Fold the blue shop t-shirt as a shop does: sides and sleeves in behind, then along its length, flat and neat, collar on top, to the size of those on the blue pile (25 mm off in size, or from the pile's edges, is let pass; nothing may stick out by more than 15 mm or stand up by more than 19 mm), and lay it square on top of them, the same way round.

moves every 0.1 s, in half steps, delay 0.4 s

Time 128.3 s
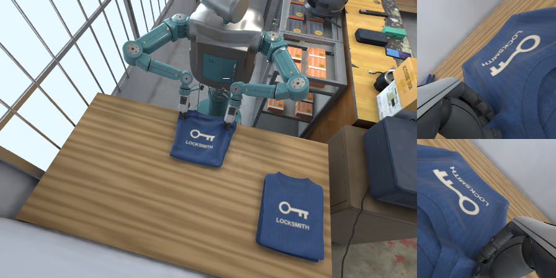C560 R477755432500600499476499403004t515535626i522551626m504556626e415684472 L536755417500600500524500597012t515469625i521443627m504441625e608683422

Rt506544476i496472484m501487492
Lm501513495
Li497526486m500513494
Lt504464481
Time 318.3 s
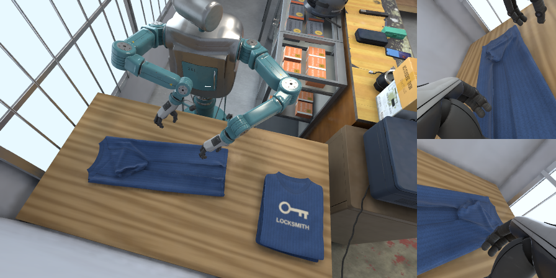C560 R461726400500600499411499455050t515515624i521579625m504579626e419659437 L510728362500600500594500535049t515485624i521421625m504421625e592675410

R549512518500494500500e530542488 L478508509500510500500
R539510514501494498500e525544490 L480504508500508500500
R528508510500496500500e517532494 L487504506500506500500
R519504507500498500500e512522496 L492502504
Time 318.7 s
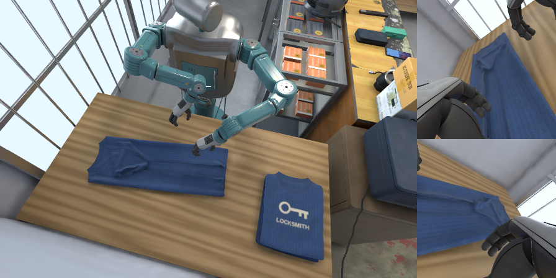C560 R477730406500600500414500449050t515515624i521579625m504579626e431662434 L504730365500600500597500524049t515485624i521421625m504421625e587677408

Re507510498 L497502501500502500500
hold
R500500500
hold
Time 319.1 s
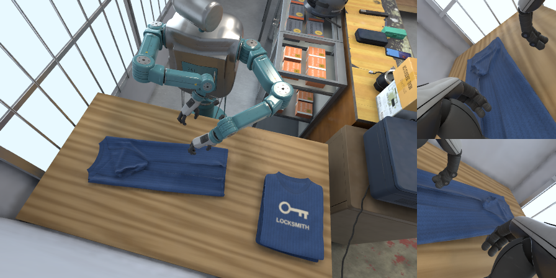C560 R486732409500600500416500446050t515515624i521579625m504579626e437670431 L500732367500600500598500518049t515485624i521421625m504421625e584678407

hold
B500505497
B502514492
B504525487
B506535482
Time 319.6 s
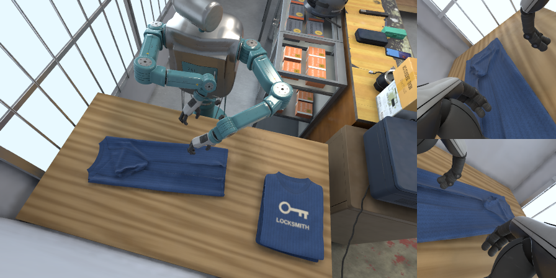C560 R487732410500600500416500446050t515515624i521579625m504579626e438671431 L499732367500600500598500517049t515485624i521421625m504421625e584678407

B507543477
B509550473
B510556470
B511561468
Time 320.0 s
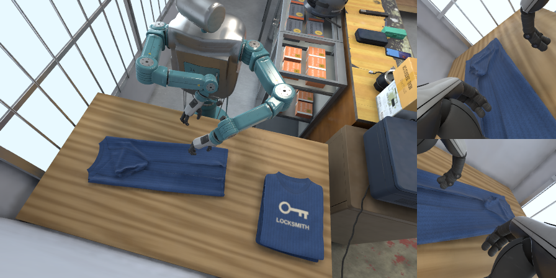C560 R490732408500600500415500447050t515515624i521579625m504579626e441671431 L501732365500600500599500515049t515485624i521421625m504421625e587678403

B512564466
B512565465
B512565465
B512564466
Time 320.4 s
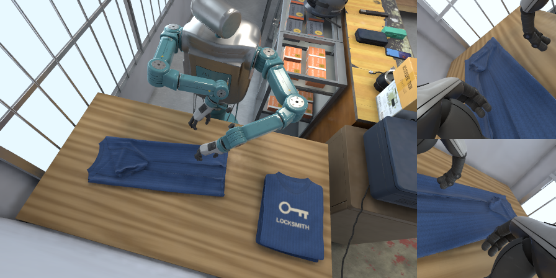C560 R501732401500600500411500454050t515515624i521579625m504579626e455671427 L509732357500600500600500507049t515485624i521421625m504421625e597678387

B511561467
B510556470
B509549473
B507542477
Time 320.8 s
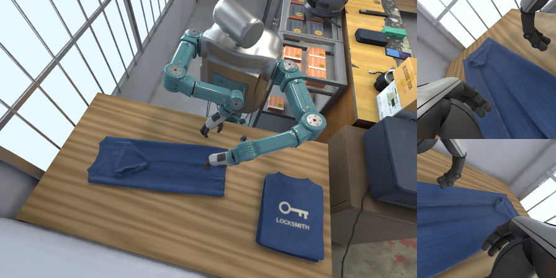C560 R516732389500600500407500464050t515515624i521579625m504579626e472671420 L519732345500600500600500497049t515485624i521421625m504421625e610678366

B505534482
B504525487
B503515492
hold
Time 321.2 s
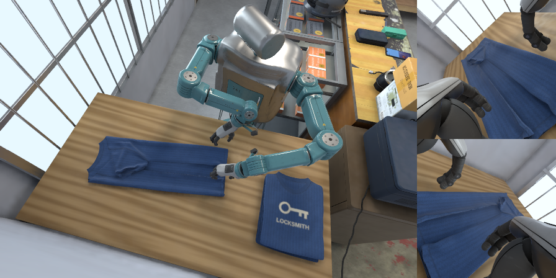C560 R527732378500600500404500473050t515515624i521579625m504579626e487671413 L526732333500600500599500487049t515485624i521421625m504421625e618678346

hold
hold
hold
hold
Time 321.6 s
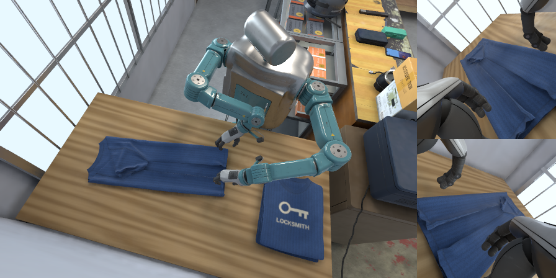C560 R532732372500600500403500477050t515515624i521579625m504579626e493671409 L529732328500600500599500483049t515485624i521421625m504421625e622678336

hold
hold
R500506500 L500506500
R500512500 L498512499
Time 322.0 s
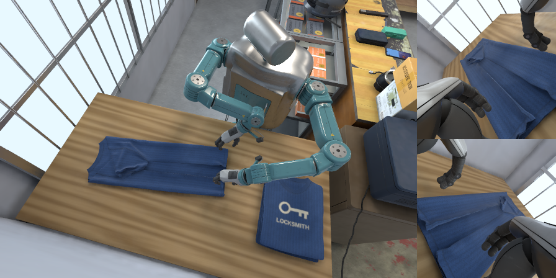C560 R532732372500600500403500477050t515515624i521579625m504579626e493671409 L529732328500600500599500483049t515485624i521421625m504421625e622678336

R498522499499500502500 L496522501501500503500
R498532499e501530496 L496532501
R498540499499500504500e501548496 L496540501501500503500
R498544499e501556498 L495546502501500504500
R498548499499500504500e502558501 L493548502
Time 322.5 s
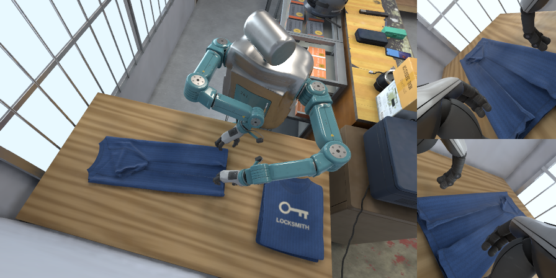C560 R532733372500600500403500477050t515515624i521579625m504579626e493672409 L529733328500600500599500483049t515485624i521421625m504421625e622679336

R498552499e504558501 L493550502501500504500
R498550499499500504500e505554504 L493548502
R498548499501500504500e504552506 L495548502501500504500
R498542499e507540505 L495542502
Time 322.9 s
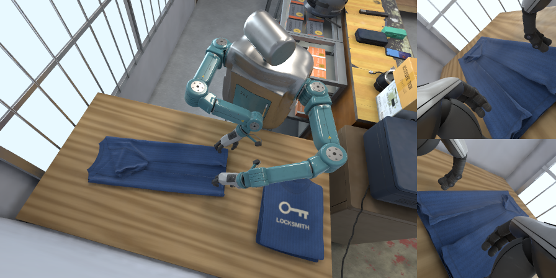C560 R531741372498600499403498477050t515515624i521579625m504579626e493680408 L528741328498600501598502483049t515485624i521421625m504421625e621684336

R498536499499500502500e505532504 L496536501501500503500
R500526500e503522503 L496524499
R500516500499500502500e503516503 L497516501
R500508500 L497508501499500502500
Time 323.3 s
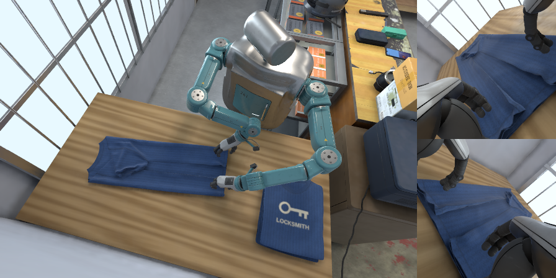C560 R531752372495600499403495478050t515515624i521579625m504579626e494692409 L526752328495600501598505483049t515485624i521421625m504421625e620689337

hold
hold
R496506499t500503500i500498500m500497500 L498506499t500496500i500502500m500502500
R494506500t500506500i500495500m500495500 L496506501t500494500i500505500m500504500
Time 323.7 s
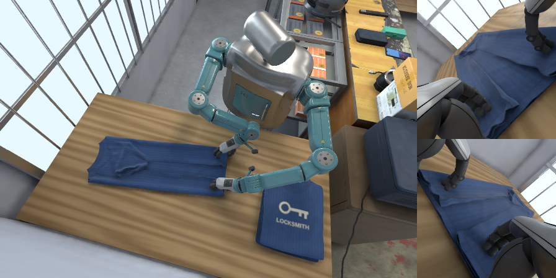C560 R531757372494600499403493478050t515514624i521579625m504579625e495697410 L525757328494600501598507483049t515486624i521421625m504421625e619693337

R492506499t500506500m500495500 L493506502
R492506499t500505500i500496500m500495500 L493506502i500505500m500504500
R492506499t500505500i500496500m500495500 L495506502t500495500i500505500m500504500
R492506499i500496500m500495500 L495506502i500505500m500504501
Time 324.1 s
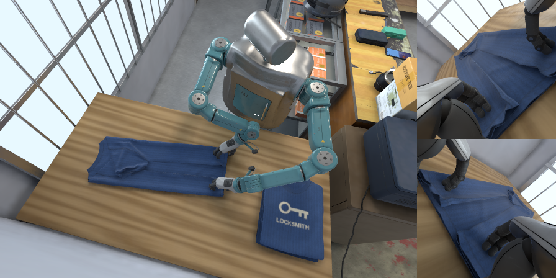C560 R530757372494600498403494478050t515514624i521579625m504579625e495697410 L525757328493600501598507483050t515487624i521422625m504422625e619693337

R492506499i500496500m500495500 L493506502t500495500i500505500m500504501
R491506497t500505500i500496500m500495500 L494506500t500495500i500505500m500504500
R491506497t500505500i500496500m500495500 L496506501t500495500i500505500m500505500
R492506499t500506500i500496500m500495500e494508504 L495506502t500495500i500505500m500505500
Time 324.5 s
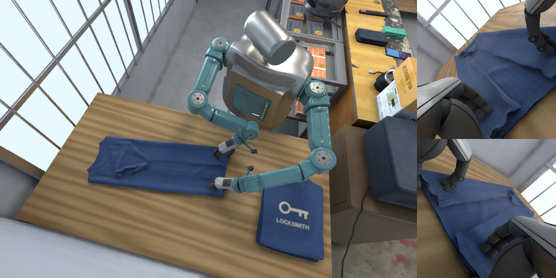C560 R529757371494600498403494477042t515517624i521574625m504574625e494697410 L524757329493600501598507483041t515483624i521427625m504427625e618693337

R492506499i500496500m500495500 L493506502t500495500i500505500m500505500
R492506499t500506500i500496500m500495500 L493506502t500494500i500505500m500505500
R492506499t500506500i500496500m500495500 L496506501t500494500i500505500m500505500
R492506499t500507500i500496501m500495500 L496506501t500494500i500505500m500505500
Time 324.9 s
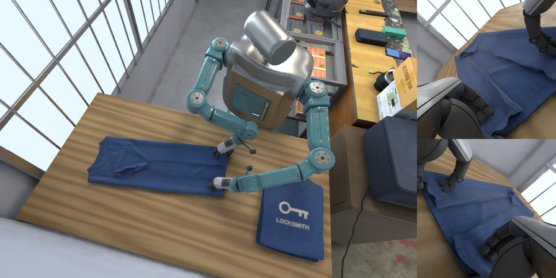C560 R528757371494600498403494477035t515518625i521568625m504568625e493697410 L523757329493600501598507483032t515480624i521433625m504432625e616693337

R492506497t500507500i500496501m500495500 L496506501t500494500i500505500m500505500
R492506497t500507500i500495500m500495500 L496506501t500494500i500506500m500505500
R494506500500500500500t500507500i500494500m500495500 L497506501t500493500i500506500m500505500
R494506500t500507499i500494500m500495500e494510504 L497506501t500492499i500506500m500505500
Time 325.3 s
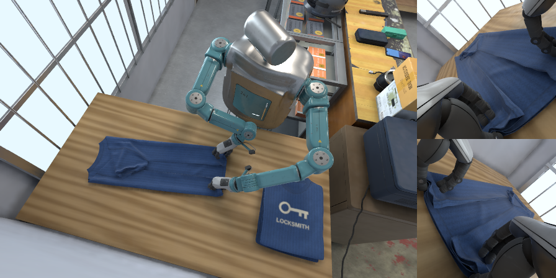C560 R527757371494600498403493477026t515522625i521563625m504563625e492698411 L521757329493600501598507483020t515474625i521439626m504439625e615693338

Rt500508499i500494500m500495500e496512505 L497508501t499495499i500507499m500506500
Rt500507499i500494499m500495500 Lt499497499i500508498m500506500
Rt500506500i500494499m500495500 Lm500506499
Rt500506500i500494499m500494500 Lt500490497i500506498m500503498
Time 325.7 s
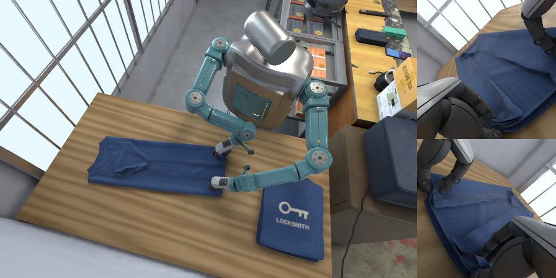C560 R525757370493600498403493478013t515529625i521557626m504557625e491698411 L520757329492600501598508483011t516470625i521444626m504444626e614694338

Rt500504499i500497499m500498499 Lt502474491i498515494m501507496
Rt502519493i499487495m501493496 Lt504461482i497523488m501511493
R499502502t504534485i497479490m501488494 L503500499t505458479i495526486m501513493
R497492501t505543477i496473485m501485492e494486498 L500492500m501513493
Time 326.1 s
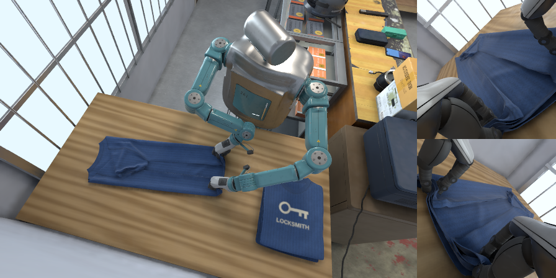C560 R525757370493600498403493478003t515534625i521552626m504553626e491699412 L519757330492600501598508483005t515470625i521450626m504449626e614694338

R491480501t505543477e491472497 L494480500t505458479i496527485
R488468504499500502500e488464498 L489468500t505458478i496527484m501513492
R487460506e487458500 L487460502499500502500i496528484m501514492
R488458504m500486492e487456500 L489458502t505458478
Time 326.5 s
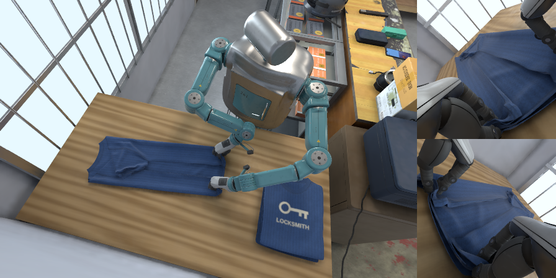C560 R525757371493600498403493477000t516535625i522549625m503550625e491699412 L519757330493600501598507483001t516467625i522451625m503451625e614693338

R489460502e487460502 L489460502
R488464504e489464502 L489464502502500501500
R489472502501500503500e493468502 L491472501
R493480502e496474501 L494480500
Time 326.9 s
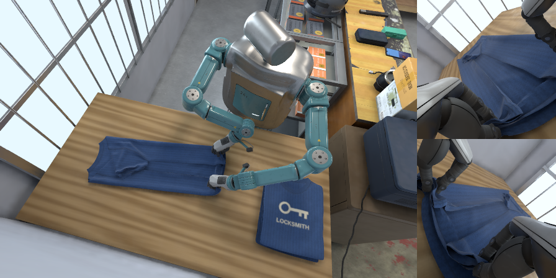C560 R523751371492600498403492477000t515536625i521549625m506550625e489692411 L517751330493600501598508483001t516466625i521450626m505451625e613690337

Re498486499 L496490501499500502500
R500498500500500500500
hold
hold
